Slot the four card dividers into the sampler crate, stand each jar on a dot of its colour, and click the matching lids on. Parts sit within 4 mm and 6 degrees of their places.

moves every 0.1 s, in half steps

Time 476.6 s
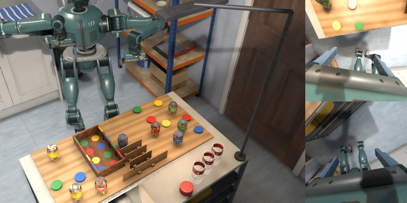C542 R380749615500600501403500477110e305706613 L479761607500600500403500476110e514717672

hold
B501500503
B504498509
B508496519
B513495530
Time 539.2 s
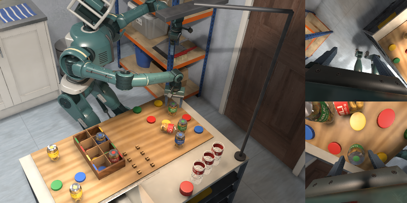C542 R535804581500600500401500516066e469732547 L538761669500600500469500405110e501718732

R500504500
hold
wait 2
R500496500
R500480500
R500458500
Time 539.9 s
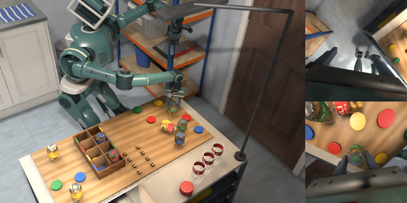C542 R535802581500600500401500516051e469732547 L538761669500600500469500405110e501718733

R500428500
R495406498e490446497
R478396491
R456404480
R424436461
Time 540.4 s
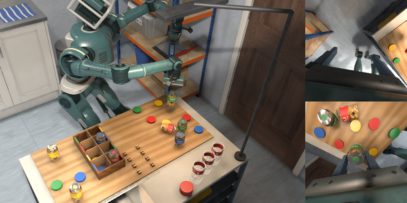C542 R531780579501600500401501516051e464719543 L538761669500600500469500405110e501717733

R400474447
R385496440
R382502438
R382502438
R383504440e390502436
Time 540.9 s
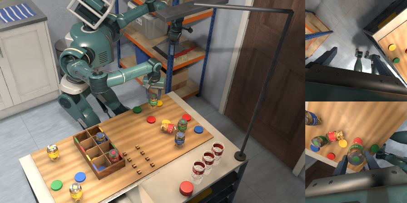C542 R502776564501600500401501516051e440716521 L538761669500600500469500405110e501717733

R383504440
R385502440
R385502440498500501500
R385502440
R383502440
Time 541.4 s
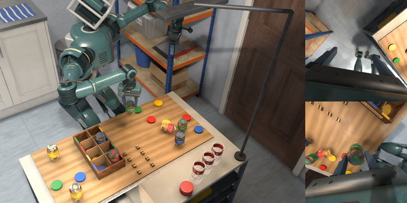C542 R472776548501600500401501516051e407723508 L538761669500600500468500405110e501718733

R382502438
R382504438
R382502438
R383502440
R383502440
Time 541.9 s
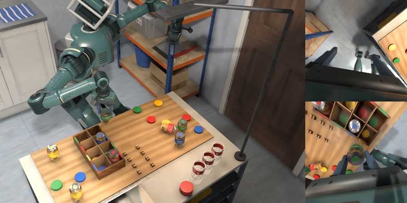C542 R442776532502600500401502516051e371743513 L538761669500600500469500405110e501718733

R387502441e392558567
R390504444e399528575
R408514452e409498571
R432524465e433484560
R463528479e460482538
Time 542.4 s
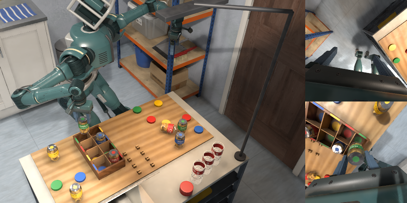C542 R417779520501600500401501515051e346749530 L538761669500600500469500405110e501718733

R486524490e481482519
R497518497e496484506
R499508498e495484504
R500504500
hold
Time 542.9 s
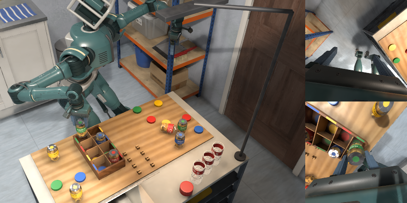C542 R415783518501600500401501516051e343746533 L538761669500600500469500405110e501717733

hold
hold
R503518501e497488503
R503538503e492476507
R501558502
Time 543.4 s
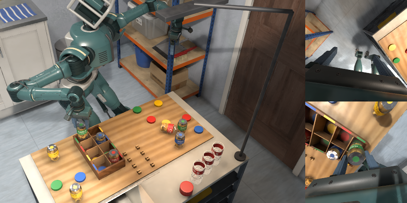C542 R416788519501600500401501516051e342743534 L538761669500600500468500405110e501717733

R500566500
R500560500
R500544500
R500528500
R500518500
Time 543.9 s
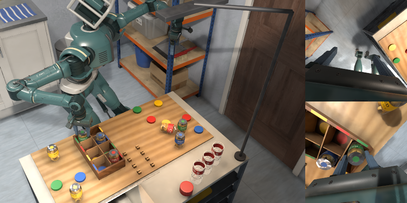C542 R415801519501600500401501516051e342741534 L538761669500600500469500405110e501717733

R500510500
hold
hold
R500504500501500502511
hold
hold
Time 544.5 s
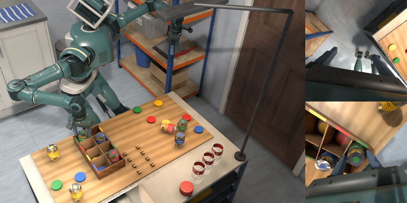C542 R415802519500600500401500516062e342741534 L538761669500600500469500405110e501717733

hold
R501488502e498506501
R501470502e497510503
R486454490500500500510
R463446473
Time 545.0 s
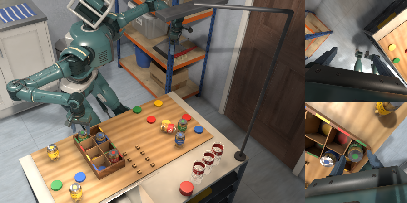C542 R414795517500600500401500516069e341742535 L538761669500600500468500405110e501716733

R434454454
R411466436e462508554
R400480428e466508553
R400486428e476504540
R411492436e483496530
